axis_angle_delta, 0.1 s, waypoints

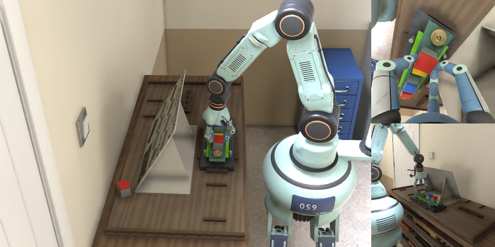R -108 -351 109, -8 -8 -99, -1 -100 8, 21, tips 0 -41 146, 5 5 142, -5 5 142. Base. Camera 1344 -292 1165, -82 -9 -56, -9 100 -3

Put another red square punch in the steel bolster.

position: 0.2 0.1 -0.1; rotation: 0.72 -0.69 0.00 1.4; gripper: 0.6; thumb: 0.0 2.8 -0.9; index: -2.1 -1.5 -1.8; middle: 1.9 -1.4 -1.7
